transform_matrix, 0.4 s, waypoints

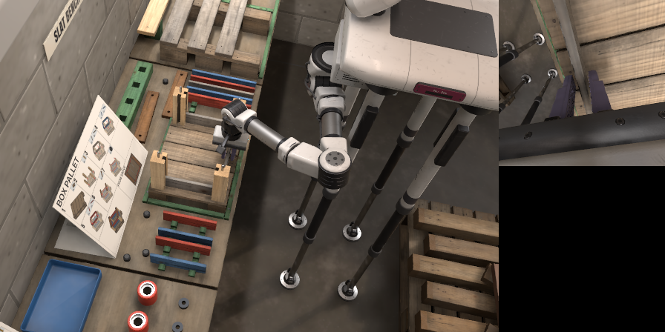R 498 178 106, 0 0 -100, 100 0 0, 20. Base. Camera 413 1268 1583, 0 -59 -81, -98 -17 12
matrix: -0.003 1.000 0.003 0.498 1.000 0.003 -0.001 0.178 -0.001 0.003 -1.000 0.106; gripper: 0.020
base: 0.000 0.000 0.000

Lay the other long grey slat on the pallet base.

matrix: 0.014 1.000 0.003 0.502 1.000 -0.014 0.000 0.174 0.000 0.003 -1.000 0.137
